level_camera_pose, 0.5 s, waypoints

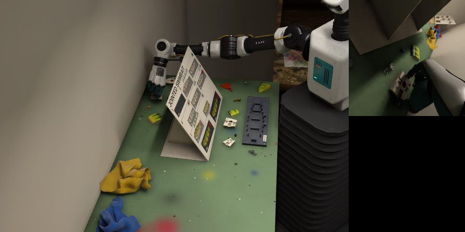R -154 1207 1657, -37 93 -4, 9 0 -100, 34, tips 15 12 124, 16 78 126, 7 44 70, -10 40 62, -21 39 56. Base. Camera 1226, -3 63 78, 100 5 0
R462802664463593496509500400034t500500500i500500500m500500500r500500500l500500500 B500500500

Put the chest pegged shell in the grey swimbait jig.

R462795664463593496509500400019t501515499i500487498m500500496r500500496l500500497
